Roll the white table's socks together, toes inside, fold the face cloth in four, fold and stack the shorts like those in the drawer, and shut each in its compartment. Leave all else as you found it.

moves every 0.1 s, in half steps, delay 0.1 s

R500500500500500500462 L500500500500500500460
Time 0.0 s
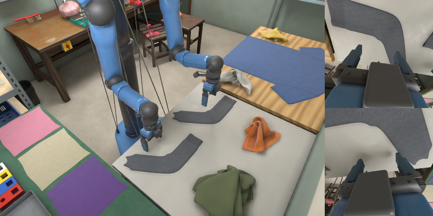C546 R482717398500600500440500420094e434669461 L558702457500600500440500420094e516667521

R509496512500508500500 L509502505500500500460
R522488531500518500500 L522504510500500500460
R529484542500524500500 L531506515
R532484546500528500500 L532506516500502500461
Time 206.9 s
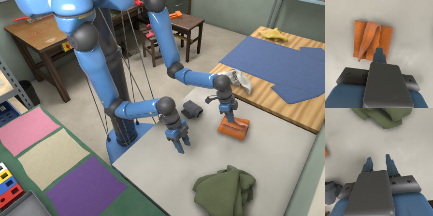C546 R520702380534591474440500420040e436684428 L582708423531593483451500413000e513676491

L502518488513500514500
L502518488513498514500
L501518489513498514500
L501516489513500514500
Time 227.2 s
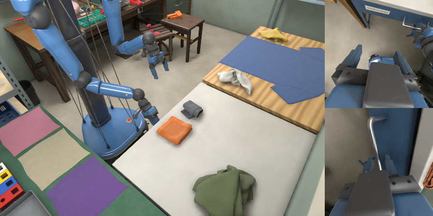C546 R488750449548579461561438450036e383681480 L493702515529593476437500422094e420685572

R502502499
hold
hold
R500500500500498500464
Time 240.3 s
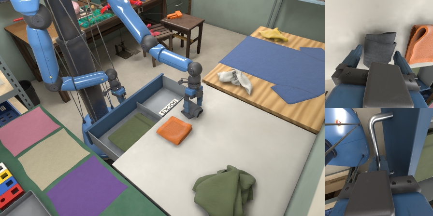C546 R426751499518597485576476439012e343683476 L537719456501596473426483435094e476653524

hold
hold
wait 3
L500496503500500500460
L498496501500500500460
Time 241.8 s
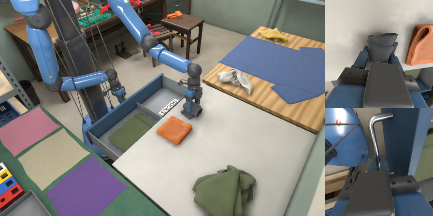C546 R426751499518597485576476439012e343683476 L537720456501596474426483435050e476653524

L497496502499500498490
hold
hold
hold
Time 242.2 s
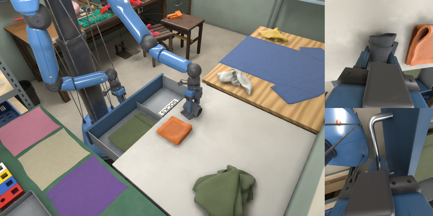C546 R426751499518597485576476439012e343683476 L537720456502596473425483435051e476654524

hold
L500498503500500500497
hold
hold
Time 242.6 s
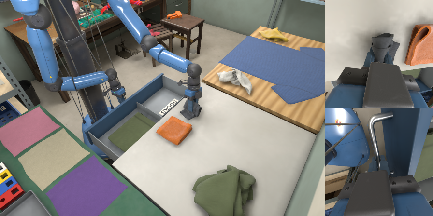C546 R426751499518597485576476439012e343683476 L537720456501596473425483435026e476653524

L497498502
L497500502
hold
L500502503
L500502503498500501500
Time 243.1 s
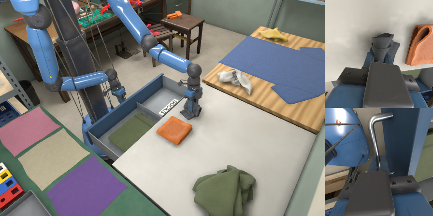C546 R426751499518597485576476439012e343683476 L537721456501596473425483435026e476653524

L498502504
hold
hold
hold
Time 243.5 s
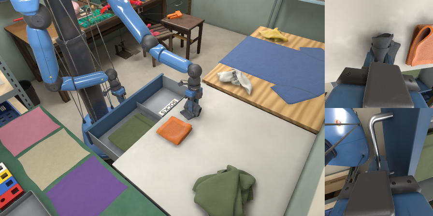C546 R426751499518597485576476439012e343683476 L537721457501596473426482436026e476653524

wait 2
L497482502504500495500
L495464504507500492500
L495458504508500491500
L494456505508500491500
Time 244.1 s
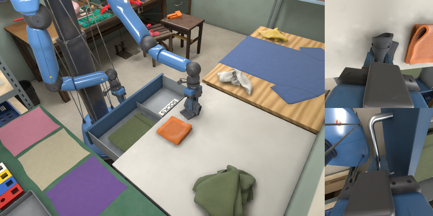C546 R426751499518597485576476439012e343683476 L537717457504597476425487435026e475654524

L492464509507500492500
hold
hold
R498498501500500500500
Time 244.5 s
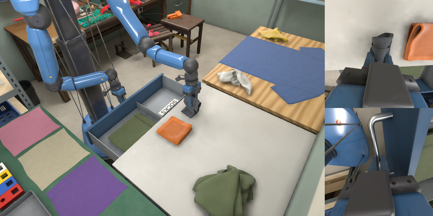C546 R426751499518597485576477439012e343683476 L536712458508598480425493435026e472656524

hold
L497496502
hold
hold
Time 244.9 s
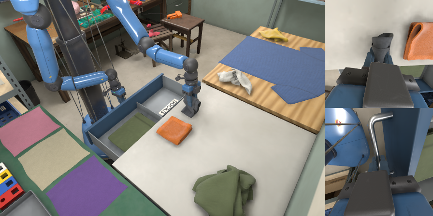C546 R426751499518597485576476439012e343683477 L536711458508598480425493435026e472656524

hold
hold
hold
L493486510504498495493
L487472520508498491500
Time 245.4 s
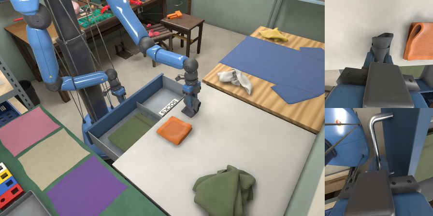C546 R426751499518597485576476439012e343683476 L536711458509598480425494434026e472656524

L484468522510498490500
L486468521507498490500
L486470521508496491500
L484472522510496490500
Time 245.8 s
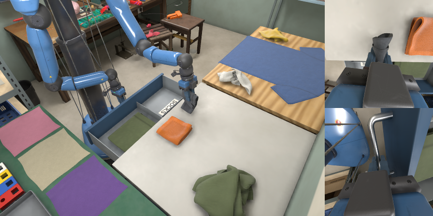C546 R426751499518597485576476439012e343683476 L533704463517598487426504433021e467661526

L475484527510498493500
L467498533509498496500
L462506536508496497500
L462506536508496497500
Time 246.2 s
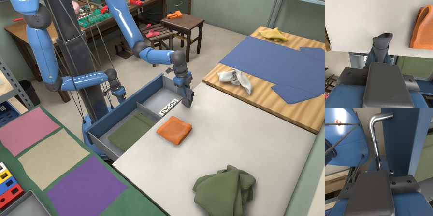C546 R426751499518597485576477439012e343683476 L527702469522597494428512432021e462666528

L464506535508496497500
L464506535508496497500
L464504535508496497500
L464504535508496497500
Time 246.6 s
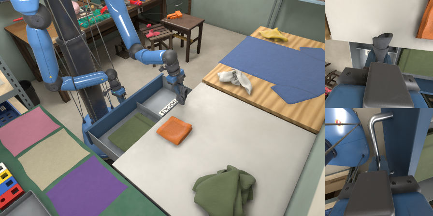C546 R426751499518597485576477439012e343683476 L518703477525597500430517430021e455671534

L464506535508496497500
L462506536509496498500
L462504536509496498500
L463508533508496497500
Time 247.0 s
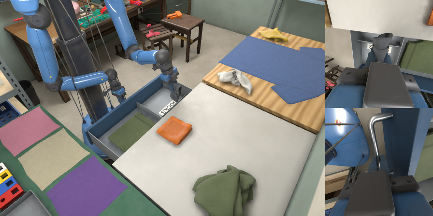C546 R426751499518597485576477439012e343683476 L510704485526596506433523430021e448676539

L467520530509496496500
L472532526510496497500
L474538525510494497500
L474540525510494497500
